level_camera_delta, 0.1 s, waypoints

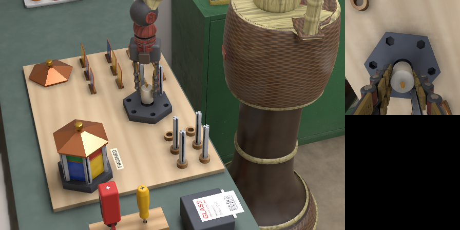R -84 1111 1442, 0 100 0, -100 0 6, 36. Base. Camera 2111, 0 65 76, 100 0 0

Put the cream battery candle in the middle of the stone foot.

R500520500500500500495
